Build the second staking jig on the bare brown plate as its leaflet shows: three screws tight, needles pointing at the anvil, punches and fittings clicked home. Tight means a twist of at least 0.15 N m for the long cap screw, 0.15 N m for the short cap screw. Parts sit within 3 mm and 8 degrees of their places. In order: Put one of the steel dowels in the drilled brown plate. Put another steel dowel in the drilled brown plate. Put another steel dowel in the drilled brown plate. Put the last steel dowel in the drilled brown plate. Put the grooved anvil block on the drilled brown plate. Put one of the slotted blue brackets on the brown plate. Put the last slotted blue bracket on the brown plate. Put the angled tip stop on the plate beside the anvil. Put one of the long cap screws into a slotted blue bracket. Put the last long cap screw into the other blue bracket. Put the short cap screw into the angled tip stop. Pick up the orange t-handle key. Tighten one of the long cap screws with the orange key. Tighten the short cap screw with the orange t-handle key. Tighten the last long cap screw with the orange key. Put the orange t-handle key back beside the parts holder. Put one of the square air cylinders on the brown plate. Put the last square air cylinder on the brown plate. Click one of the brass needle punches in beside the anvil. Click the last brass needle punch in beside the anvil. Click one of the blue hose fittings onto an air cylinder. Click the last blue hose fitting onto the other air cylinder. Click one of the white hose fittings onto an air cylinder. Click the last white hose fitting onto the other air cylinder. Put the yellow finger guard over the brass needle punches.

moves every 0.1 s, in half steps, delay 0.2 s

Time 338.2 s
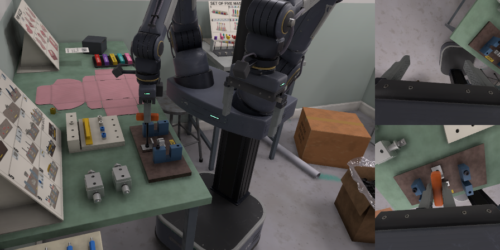C532 R478628460500600500491500600017e496515514 L541591400500600500425500566110e591510457

R500498503500500500500
hold
hold
hold
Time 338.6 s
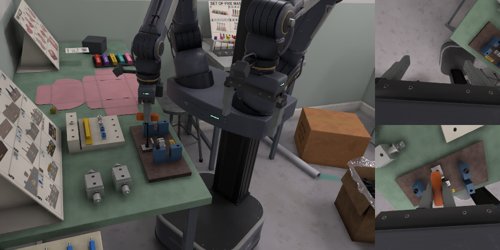C532 R478628460499600500496500600017e497515513 L541591400500600500425500566110e591510457

hold
R500498503500490500500
R500496503500482500500
R500488503500486500500
R501480502500490500500
